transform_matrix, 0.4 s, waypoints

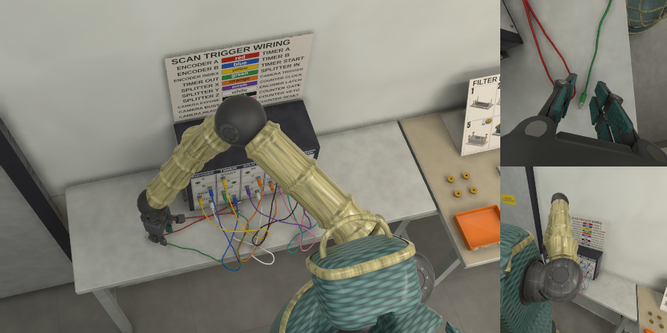R 685 67 58, -1 -1 -100, -51 86 0, 34. Base. Camera 11 340 1729, 36 -34 -87, -65 -76 3
matrix: -0.859 -0.512 -0.009 0.685 -0.512 0.859 -0.007 0.067 0.011 -0.001 -1.000 0.058; gripper: 0.034
base: 0.000 0.000 0.000

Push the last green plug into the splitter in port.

matrix: -0.851 -0.526 -0.006 0.683 -0.526 0.851 -0.009 0.074 0.010 -0.005 -1.000 0.020; gripper: 0.025
